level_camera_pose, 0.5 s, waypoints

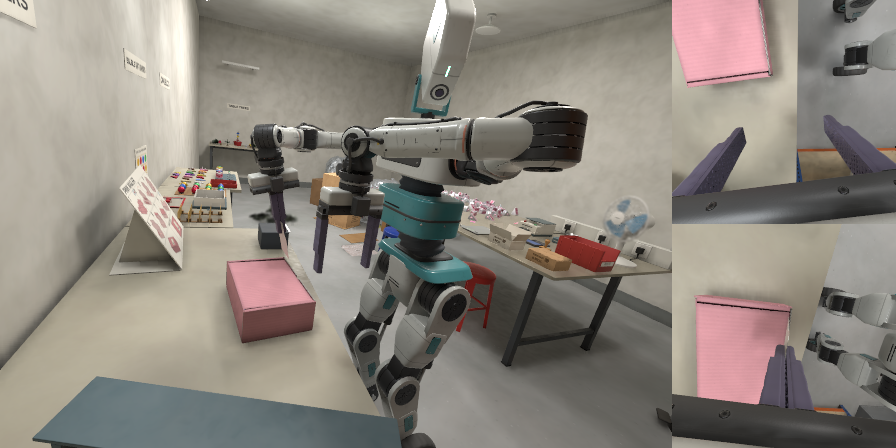R -123 291 843, 20 98 10, 88 -22 41, 0. L 52 276 614, 0 100 0, 89 0 46, 108. Base. Camera 1236, 4 29 96, 99 -13 0
R469573461520598510588478541000 L513569403500600500589500546108 B500500500

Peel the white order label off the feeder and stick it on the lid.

R472576446521597511587476543000
